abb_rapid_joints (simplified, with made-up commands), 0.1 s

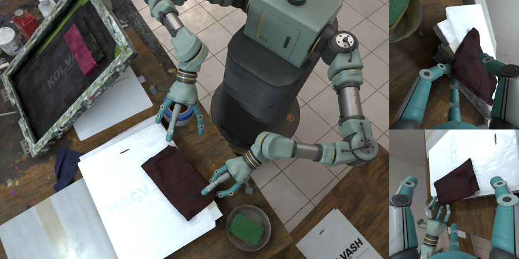R joints 116 24 -98 93 -122 69 35, 648 -15 182, 68 30 -67, -61 -27 -75, 142, tips 0 -82 147, 71 41 147, -71 41 147. L joints 83 44 -80 102 -154 61 36, 694 175 45, 82 -26 -51, 49 -16 86, 40, tips 0 60 147, 11 -6 147, -10 -6 147. Torso joints 196. Camera 901 269 1029, -31 -26 -91, -64 77 0
T_ROB_R: MoveAbsJ [116.3,23.6,-97.9,93.0,-122.4,69.1,35.5], v10, fine, tool0;
T_ROB_R: g_MoveTo 142.1;
T_ROB_R: Set_thumb [0.0,-82.3,146.6];
T_ROB_R: Set_index [71.1,41.1,146.5];
T_ROB_R: Set_middle [-71.3,41.4,146.6];
T_ROB_L: MoveAbsJ [82.9,44.5,-79.9,102.0,-153.7,61.2,35.7], v10, fine, tool0;
T_ROB_L: g_MoveTo 40.2;
T_ROB_L: Set_thumb [0.0,60.0,147.0];
T_ROB_L: Set_index [10.6,-6.1,147.1];
T_ROB_L: Set_middle [-10.5,-6.0,147.0];
Set_torso [196.2];

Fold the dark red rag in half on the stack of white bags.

T_ROB_R: Set_thumb [0.0,-82.7,146.8];
T_ROB_R: Set_index [71.4,41.3,146.4];
T_ROB_R: Set_middle [-70.6,41.3,146.1];
T_ROB_L: MoveAbsJ [84.2,44.7,-79.7,102.4,-152.6,62.3,34.9], v60, fine, tool0;
T_ROB_L: g_MoveTo 39.8;
T_ROB_L: Set_thumb [0.0,60.2,147.2];
T_ROB_L: Set_index [10.3,-6.0,146.9];
T_ROB_L: Set_middle [-10.1,-5.9,147.0];
